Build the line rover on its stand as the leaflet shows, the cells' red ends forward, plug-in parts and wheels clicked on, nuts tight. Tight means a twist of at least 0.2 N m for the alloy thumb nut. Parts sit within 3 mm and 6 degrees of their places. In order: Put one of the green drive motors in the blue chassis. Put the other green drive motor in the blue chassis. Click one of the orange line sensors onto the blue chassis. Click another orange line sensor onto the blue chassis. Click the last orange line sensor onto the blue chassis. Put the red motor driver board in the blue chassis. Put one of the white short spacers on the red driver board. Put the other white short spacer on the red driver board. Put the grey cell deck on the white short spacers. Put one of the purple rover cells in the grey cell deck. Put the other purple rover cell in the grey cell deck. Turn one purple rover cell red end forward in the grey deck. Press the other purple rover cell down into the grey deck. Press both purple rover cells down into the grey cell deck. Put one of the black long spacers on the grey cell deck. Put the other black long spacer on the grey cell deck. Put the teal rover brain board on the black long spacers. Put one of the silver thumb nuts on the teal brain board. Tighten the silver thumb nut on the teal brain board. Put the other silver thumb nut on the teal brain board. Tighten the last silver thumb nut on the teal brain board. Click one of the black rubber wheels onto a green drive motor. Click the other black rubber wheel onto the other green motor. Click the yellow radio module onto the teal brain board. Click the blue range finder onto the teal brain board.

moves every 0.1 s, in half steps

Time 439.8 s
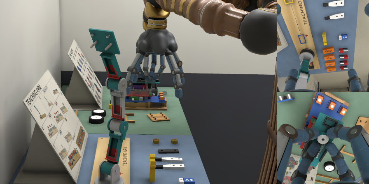C516 R520627775500600500472500404029t500476678i524500679m500525679r476500679e532522678 L518593603500600500580500560196t500610679i610500679m500390679r390500679e577537519

R502508502500470500500
R502510502
hold
Rt500504500i496500500m500495500r504500500
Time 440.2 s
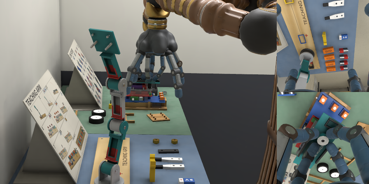C516 R520628775500600500479500402029t500476678i523500678m500525679r476500679e532524678 L518593603500600500580500560196t500610679i610500679m500390679r390500679e577537519

hold
Rt500504500i496500500m500495500r505500500
Rt500499500i501500500m500495500r505500500
Rm500495500r505500500
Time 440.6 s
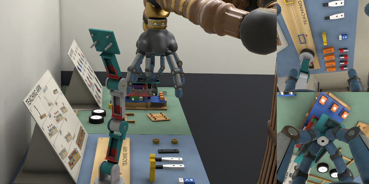C516 R520628775500600500479500402022t500478679i521500679m500520680r480500679e532524678 L518593603500600500580500560196t500610679i610500679m500390679r390500679e577537519

Rt500503499i496500498m500496498r503500498
Rt500508497i489500495m500490494r509500494
Rt500512494i482500491m500484490r515501490
R503500504500524502500t500508496i487500494m500488493r512501494e499492504
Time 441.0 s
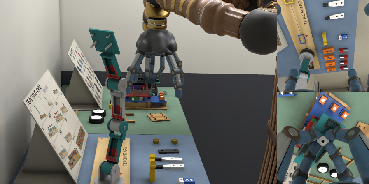C516 R520629775500600500476500403018t500481678i519500678m500518679r482500678e532525678 L518593603500600500580500560196t500610679i610500679m500390679r390500679e577537519

R503500504500564502500r511501494
R502498502498588500500t500508496i486500493m499487492r512499493e497486507
R502498502498594500500t500509495i484501492m499485491r514499492
R501500504500594500500t500511494i483501491m499483490r516499491e499486504
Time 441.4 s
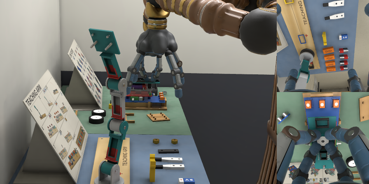C516 R520629775500600500422500438018t500481678i519500678m501518678r482500678e531522679 L518593603500600500580500560196t500610679i610500679m500390679r390500679e577537519

R503498504500594500500
R502498502498594500500m498484491e498488502
R502498502500592500500i483502491
R500498502500592500500e499488506
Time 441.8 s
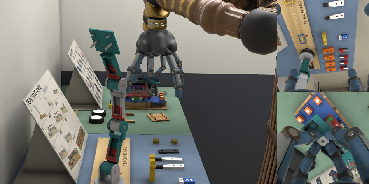C516 R520629775500600500400500505018t500481678i519500678m500518678r482500678e531519680 L518593603500600500580500560196t500610679i610500679m500390679r390500679e577537519

R500498502500594500500
R502500502500594500500e499488504
R502498502500594500500
R502498502500594502500e501490504
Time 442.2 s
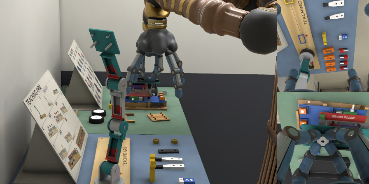C516 R520629775500600500429500571018t500481678i519500678m500518678r482500678e531516681 L518593603500600500580500560196t500610679i610500679m500390679r390500679e577537519

R502500502500592502500
R502498502498592500500e499490504
R502498502498594500500
R501500504500594500500e499490504
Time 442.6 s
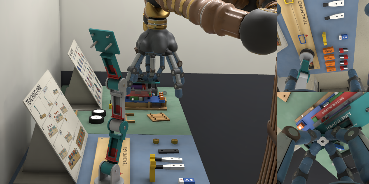C516 R520629775500600500493500600018t500481678i519500678m500518678r482500678e531514682 L518593603500600500580500560196t500610679i610500679m500390679r390500679e577537519

R501498504500594500500
R500498502500594500500e500492502
R502500502500594500500
R502500502500594500500e500492502
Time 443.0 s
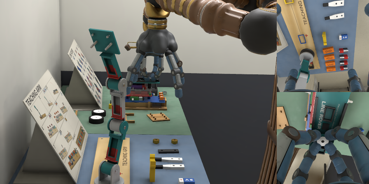C516 R520629775500600500561500579017t500481678i519500678m500518678r482500678e530512683 L518593603500600500580500560196t500610679i610500679m500390679r390500679e577537519

R500500502500594500500i483502490
R500500502500592500500e500494500
R502498502500592500500r515500492
R502500502500594502500e501490504
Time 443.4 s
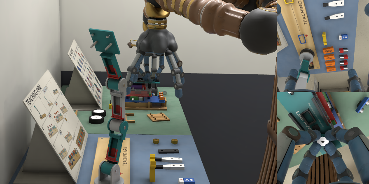C516 R520629775500600500598500519017t500481678i519501678m500518678r481500678e530511684 L518593603500600500580500560196t500610679i610500679m500390679r390500679e577537519

R502500502500594502500
R502498502500594500500m499485492
R500500502500594500500e500496502
R500500502500594500500
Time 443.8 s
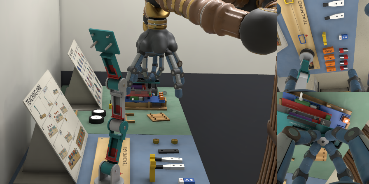C516 R520629775500600500586500448018t500481678i519501678m500519679r481500678e530509685 L518593603500600500580500560196t500610679i610500679m500390679r390500679e577537519

R502500502498592500500e498496502
R502500502500592500500
R502500502500594500500e500494502
R502500502500576500500
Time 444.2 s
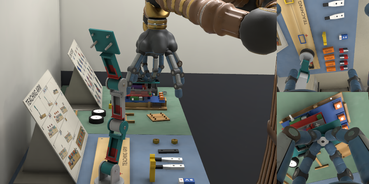C516 R520629775500600500532500405018t500481678i519501678m500519678r481500678e530508686 L518593603500600500580500560196t500610679i610500679m500390679r390500679e577537519

R503500504500538500500
hold
Rt499509496i485502492m499486493r513500494
Rt499507496i488502493m499489494r510500494
Rt499504498i493501497m500494497r506500497
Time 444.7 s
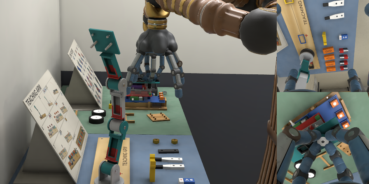C516 R520629775500600500523500403018t500481678i519501678m499519679r481501678e530507686 L518593603500600500580500560196t500610679i610500679m500390679r390500679e577537519

R502500502t500500499i499500500m500499500r501500500
Rt500499500i501500500m500500499r499500500
Rt500499500i502500500m500501500
Rt500498500i503500500m500502500r498500500
Rt500498500m500502500r497500500
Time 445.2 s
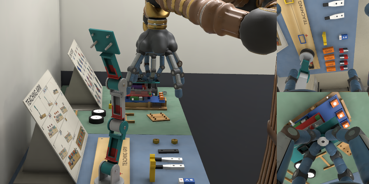C516 R520629775500600500523500403022t500479678i520501678m500521679r480501678e530507686 L518593603500600500580500560196t500610679i610500679m500390679r390500679e577537519

Rt500498500i504500501
Rm500502500
R502496502i505501501m500501500r497500501
R502488502t500501500
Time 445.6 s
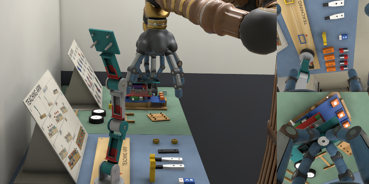C516 R520629775500600500523500403026t500477678i522501678m500523679r478501678e530507686 L518593603500600500580500560196t500610679i610500679m500390679r390500679e577537519

R503484504500482500500i505501501r497500501
R502490502500444500500t500499500i502500500m500501500e502494502
R502498502500416500500i500499500m500502500e500500502
R500500502500408500500
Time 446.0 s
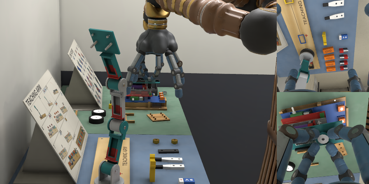C516 R520627775500600500564500423027t500477678i525501678m500524679r476501679e531506686 L518593603500600500580500560196t500610679i610500679m500390679r390500679e577537519

R501500504500406500500t500499501i500499501e499508496
R503500504500406500500t500499501
R502500502500406500500e500504498
R502500502500406500500
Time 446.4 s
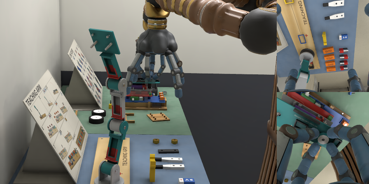C516 R520627775500600500599500486029t500476679i525500679m500525679r476501679e531507685 L518593603500600500580500560196t500610679i610500679m500390679r390500679e577537519

R502500502500408500500e500504500
R502500502500408500500
R502498502500406500500e502502498
R502500502498406500500
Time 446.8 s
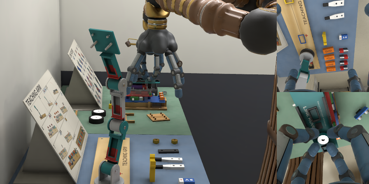C516 R520627775500600500584500555029t500476679i525500679m500525679r476501679e531508684 L518593603500600500580500560196t500610679i610500679m500390679r390500679e577537519

R503500504498406500500
R503500504500406500500e500508498
R502500502500408500500
R502500502500408500500e500504500
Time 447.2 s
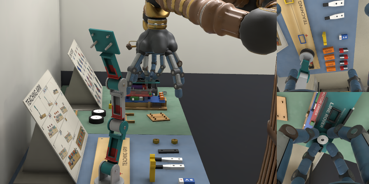C516 R520627775500600500526500596029t500476679i525500679m500525679r476501679e531509684 L518593603500600500580500560196t500610679i610500679m500390679r390500679e577537519

R503500504500406500500
R503500504500406500500
R502500502500408500500e501504496
R502498502498408500500
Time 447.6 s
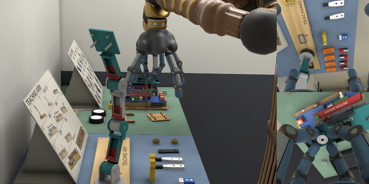C516 R520627775500600500456500590029t500476679i525500679m500525679r476501679e531510683 L518593603500600500580500560196t500610679i610500679m500390679r390500679e577537519

R502498502498406500500
R502500502500406500500e501508496
R502500502500406500500
R503500504500406500500e500506498
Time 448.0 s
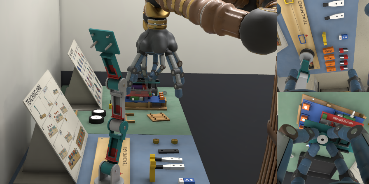C516 R520627775500600500407500537029t500476679i525500679m500525679r476501679e531511683 L518593603500600500580500560196t500610679i610500679m500390679r390500679e577537519

R501500504500408502500
R502500502500408500500e501508496
R502500502500406500500
R502498502500406500500e501510496
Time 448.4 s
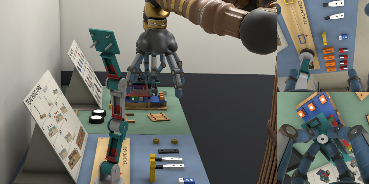C516 R520627776500600500406500467029t500476679i525500679m500525679r476501679e531513682 L518593603500600500580500560196t500610679i610500679m500390679r390500679e577537519

R502500502500406500500
R502500502500408500500e501508496
R502500502500408500500
R502500502500406502500e501508496
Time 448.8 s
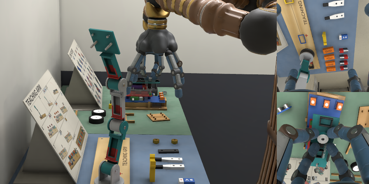C516 R520627775500600500451500413029t500476679i525500679m500525679r476501679e531515682 L518593603500600500580500560196t500610679i610500679m500390679r390500679e577537519

R502502502500418502500
R503506504500454500500
R503510504
hold
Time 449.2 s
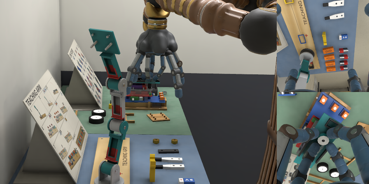C516 R520628776500600500479500402029t500476679i524500678m500525679r476501679e531517681 L518593603500600500580500560196t500610679i610500679m500390679r390500679e577537519

R502502502t500504500i497500500m500496500r503499500
Rt500505500i496500500m500495500r505499500
Rt500505500m500495500
Rt500505500i502500500m500495500r505500500
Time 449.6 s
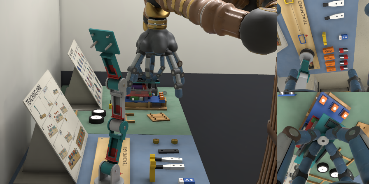C516 R520628776500600500479500402022t500480680i521500679m500521680r479500679e531517681 L518593603500600500580500560196t500610679i610500679m500390679r390500679e577537519

Rt500502499i498500499m500497499r502500499
Rt500506496i491500496m500491495r509500495
Rt500511493i484500492m500484490r514500491
Rt500510494m500485491r513500492
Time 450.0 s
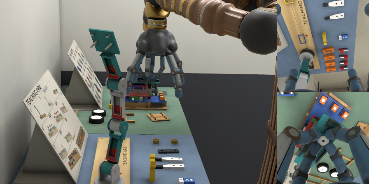C516 R520629776500600500479500402019t500481679i520500678m500520679r481500678e531517681 L518593603500600500580500560196t500610679i610500679m500390679r390500679e577537519

R502500502500512500500t500508495i488500494m500488493r511500494
R502500502500548500500t500508496m501488494e500492502
R502498502500580500500r510501495
R502498502500592500500t500510495i487500493m501487493r512501494e500490502
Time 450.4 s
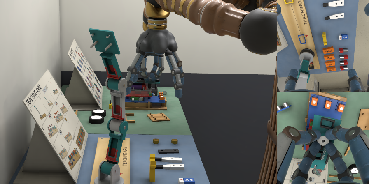C516 R520629775500600500440500420019t500481679i520500678m500520679r481500678e531516682 L518593603500600500580500560196t500610679i610500679m500390679r390500679e577537519

R502500502500594500500t500511494i485500492m501485491r514501492
R500500502500594502500t500512493i483500491m501483490r516500491e499490506
R500500502500594500500t500512494m501483491
R500500502498594500500r515500492e497492507
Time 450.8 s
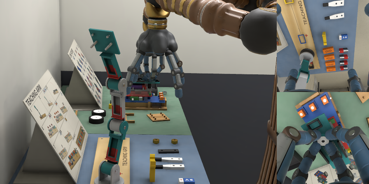C516 R520629775500600500402500480019t500481678i520500678m499520678r481499678e531514682 L518593603500600500580500560196t500610679i610500679m500390679r390500679e577537519

R503500504498592500500
R503500504500592500500e499494504
R500500502500594500500
R500500502500594502500e501490504
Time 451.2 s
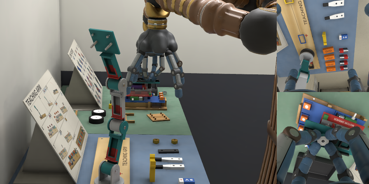C516 R520629775500600500413500550019t500481679i520500678m499519678r481499678e530512684 L518593603500600500580500560196t500610679i610500679m500390679r390500679e577537519

R500500502500594500500
R500500502500594500500e500496502
R500500502500574500500
R500500502500536502500
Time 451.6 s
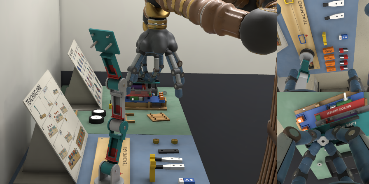C516 R520629775500600500457500590019t500481679i520500678m499519678r481499678e530510684 L518593603500600500580500560196t500610679i610500679m500390679r390500679e577537519

R501500504500510502500
hold
hold
R500500502500538500500e500496502
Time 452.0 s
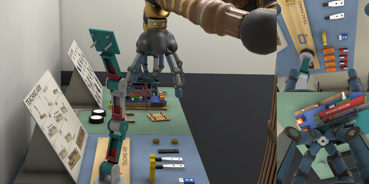C516 R520629775500600500463500593019t500481679i520500678m499519678r481500678e530510684 L518593603500600500580500560196t500610679i610500679m500390679r390500679e577537519

R500500502500580500500
R500500502500594500500e499492506
R500500502500594500500
R501500504500596502500e499498504
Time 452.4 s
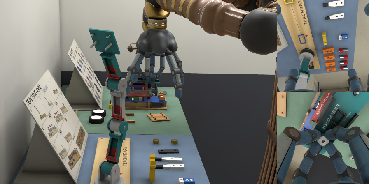C516 R520629775501600500533500595019t500481679i520500678m500520678r481500678e530508685 L518593603500600500580500560196t500610679i610500679m500390679r390500679e577537519

R501500504500588502500
R500500502500554500500
R501500504500518500500
hold
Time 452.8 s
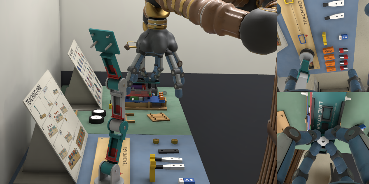C516 R520629775500600500562500578019t500481679i520499678m501520679r481501678e530508686 L518593603500600500580500560196t500610679i610500679m500390679r390500679e577537519

Rt500512493i484503491r515498491
R503500504500506500500
R503500504500540500500e500496502
R501500504500576500500r515497492
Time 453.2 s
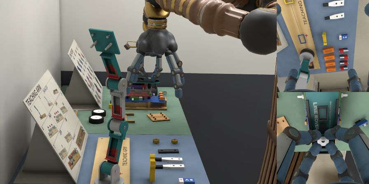C516 R520629775500600500577500563018t500482678i519498677m502519678r481502678e530508686 L518593603500600500580500560196t500610679i610500679m500390679r390500679e577537519

R503500504500592500500e500494502
R502500502500596500500i485505492m496484491r515494492
R502500502500596500500e500498500
R503500504500588500500t501511494i485506492m494484491r515493492e500492500
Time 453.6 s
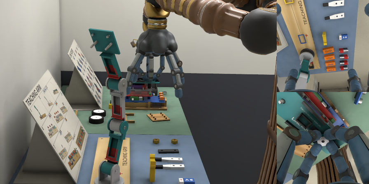C516 R520629775500600500600500496017t500482678i519498677m504519678r482502677e530507686 L518593603500600500580500560196t500610679i610500679m500390679r390500679e577537519

R503500504500554502500
R502500502500518500500t501511494i485507492m492484491r515492492
R502500502500504500500
hold
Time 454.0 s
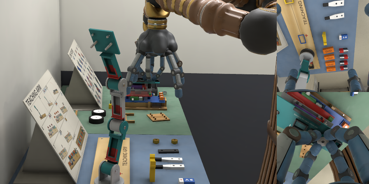C516 R520629775500600500598500480017t500482678i518498677m504518678r481502678e530506687 L518593603500600500580500560196t500610679i610500679m500390679r390500679e577537519

Rt501511494i486508493m490485492r515491492
R503500504500508500500t501513492i483509490m490482489r518491489
R503500504500542500500t501518489i477508485m490475484r525491484
R502500502500574500500t501519488i476507484m491474483r526493483e500498502
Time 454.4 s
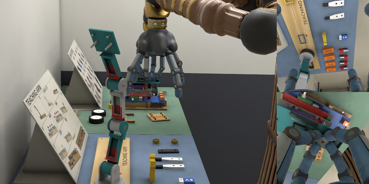C516 R520629775500600500592500460017t500482678i518501677m501518678r481499678e530506687 L518593603500600500580500560196t500610679i610500679m500390679r390500679e577537519

R502500502500560500500t501518489i477505485r527494483
Rt501518489
Rt501518489
R500500502500502500500
hold
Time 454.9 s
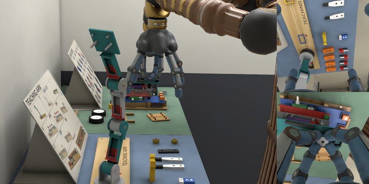C516 R520629775500600500583500444016t500482678i518500677m501519678r481500678e530505687 L518593603500600500580500560196t500610679i610500679m500390679r390500679e577537519

hold
R503500504500526500500
R503500504500550500500
R500500502500560500500e499500504
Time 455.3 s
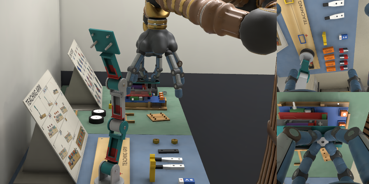C516 R520629775500600500567500426016t500482678i518500677m501519678r481500678e530506687 L518593603500600500580500560196t500610679i610500679m500390679r390500679e577537519

R500500502500556500500t501518489m492474483
R501500504500534500500
hold
R500500502500504500500
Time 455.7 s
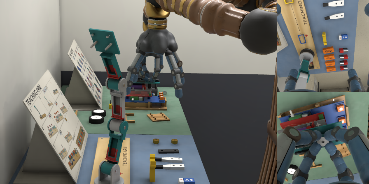C516 R520629775500600500551500414016t500482678i518499677m501519678r481501678e530505687 L518593603500600500580500560196t500610679i610500679m500390679r390500679e577537519

Rt501518489i477507485m490474483r526492483
hold
Rt501514492i482504490m492479488r520496488
Rt500505498i494502497m497493497r507498497
Rt500499500i501500500m501500500r499500500
Rt500499500m500501500
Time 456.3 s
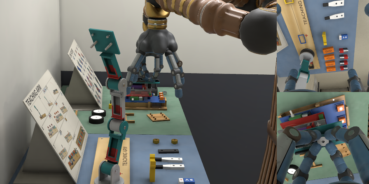C516 R520629775500600500550500414019t500481678i519499678m502520679r481502678e530505687 L518593603500600500580500560196t500610679i610500679m500390679r390500679e577537519

R503502504t500498499i501500499m499501499r498499499
Rt500498499i502501499m499502499r498499499
Rt500497500m499502499r497499500
hold
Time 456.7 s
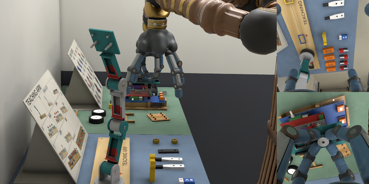C516 R520629776500600500550500413025t500478678i521499676m501523678r478501677e530505687 L518593603500600500580500560196t500610679i610500679m500390679r390500679e577537519

Rt500499500r499500500
R502496502i501500501
R502494502t500498500i503500501m500502500r497500500
R502492502t500497501i504500502m500503501r497499501
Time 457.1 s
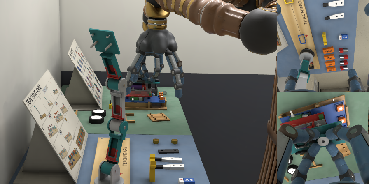C516 R520628775500600500550500413027t500477678i523499677m501524678r476501677e530505687 L518593603500600500580500560196t500610679i610500679m500390679r390500679e577537519

R502492502t500495501i505500501m499505501r495499501
Rt500493501i508500501m499507501r493499501
R502498502r494500501
hold
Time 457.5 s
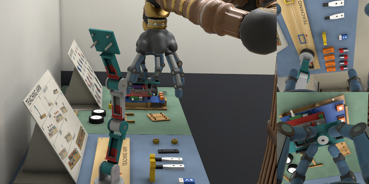C516 R520628775500600500550500413041t500470679i530499678m500530679r470500679e531504687 L518593603500600500580500560196t500610679i610500679m500390679r390500679e577537519

R503498504t500498500m500502500
Rr499500500
hold
hold
R502482502e506506489
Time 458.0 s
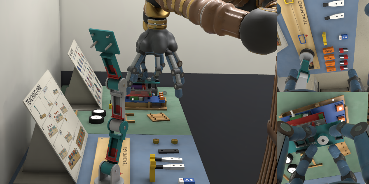C516 R520627776500600500550500413044t500468679i531499678m500532679r469500679e531504687 L518593603500600500580500560196t500610679i610500679m500390679r390500679e577537519

R503466505500496502500e510512480
R511466516500486502500e503510493
R520476531500472502500t500502500i498501500m500498500r503500500e491500516
R531492551501456504500t500505500i496501500m500495500r505500500e475502540
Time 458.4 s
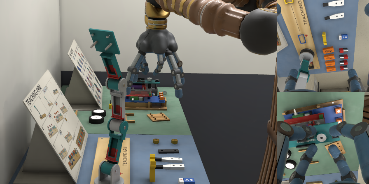C516 R522621779499600501560501420043t500468679i531500678m500532679r469500679e531505686 L518593603500600500580500560196t500610679i610500679m500390679r390500679e577537519

R536504566501444504500e462518557
R541514571501440504500t500501500i499500500m500499500r501500500e456562546
R541518571501440506500t500504499i494500498m500494498r506500498e455606538
R541520571503438505500t500501500i500499500m500499500r501500500e457598550
